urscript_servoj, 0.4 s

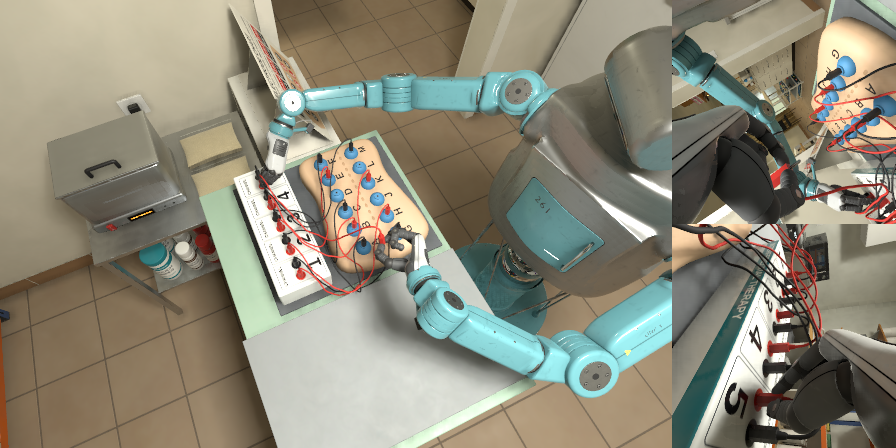R joints 54 56 -22 52 99 -60 -103, 617 -540 968, 58 -18 -79, 46 88 14, 0, tips 13 36 123, 17 56 126, 6 45 63. L joints 76 3 -56 70 111 -63 -136, 505 -173 1104, 39 -86 -33, 92 38 10, 0, tips 19 -35 107, 20 -57 108, 7 -44 63. Torso joints 304. Base. Camera 757 87 1896, -22 -39 -89, -83 56 -3
servoj([0.9384, 0.9800, -0.3900, 0.9064, 1.7364, -1.0551, -1.7944]) # right
rq_move(255) # right
set_thumb([0.013, 0.036, 0.123]) # right
set_index([0.017, 0.056, 0.126]) # right
set_middle([0.006, 0.045, 0.063]) # right
servoj([1.3254, 0.0473, -0.9701, 1.2295, 1.9368, -1.1077, -2.3792]) # left
rq_move(254) # left
set_thumb([0.019, -0.035, 0.107]) # left
set_index([0.020, -0.057, 0.108]) # left
set_middle([0.007, -0.044, 0.063]) # left
set_torso([0.304])
set_base([0.000, 0.000, 0.0000])

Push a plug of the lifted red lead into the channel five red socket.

servoj([0.9380, 0.9787, -0.3924, 0.9039, 1.7329, -1.0544, -1.7956]) # right
rq_move(216) # right
set_thumb([0.016, 0.025, 0.124]) # right
set_index([0.015, 0.069, 0.125]) # right
set_middle([0.006, 0.043, 0.070]) # right
servoj([1.3252, 0.0482, -0.9700, 1.2311, 1.9368, -1.1075, -2.3787]) # left
rq_move(255) # left
set_thumb([0.019, -0.047, 0.100]) # left
set_index([0.021, -0.045, 0.100]) # left
set_middle([0.007, -0.045, 0.063]) # left
set_base([0.000, 0.000, 0.0002])
